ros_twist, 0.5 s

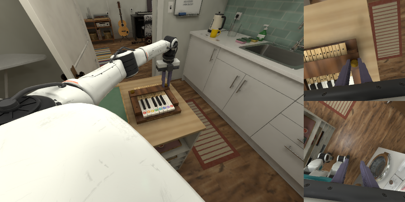R 310 -290 1075, 0 0 -100, -1 -100 0, 40. L 605 458 901, 0 0 -100, 89 -45 0, 24. Base. Head 48 44. Camera 125 61 1346, 48 53 -70, 75 -67 0

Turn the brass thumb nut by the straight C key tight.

right_twist: {linear: {x: 0.000, y: 0.000, z: 0.000}, angular: {x: 0.00, y: 0.00, z: 0.00}}
right_gripper: {position: 0.040}
left_twist: {linear: {x: 0.000, y: 0.000, z: 0.000}, angular: {x: 0.00, y: 0.00, z: -2.05}}
left_gripper: {position: 0.000}
cmd_vel: {linear: {x: 0.000, y: 0.000}, angular: {z: 0.000}}
head: {pan: 0.00, tilt: 0.00}
